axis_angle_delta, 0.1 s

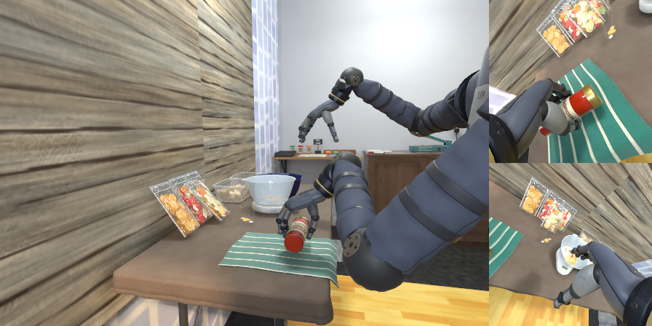R 486 -358 293, 0 0 -100, 100 0 0, 96, tips 15 -12 123, 21 106 124, 4 106 125, -13 107 122, -28 104 102. L 480 -81 52, 8 3 -100, -98 -15 -9, 41, tips 15 -18 124, 21 -73 125, 5 -74 125, -13 -76 121, -28 -88 110. Camera 256 674 337, 45 -89 -12, -90 -44 -3

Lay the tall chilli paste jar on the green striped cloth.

right position: 0.0 0.0 0.0
left position: 0.0 0.0 -0.2; gripper: 2.6; thumb: 0.1 -3.0 -0.9; index: -0.1 1.8 -0.5; middle: 0.0 0.9 -0.3; ring: 0.0 0.4 -0.1; little: 0.0 -0.1 0.0
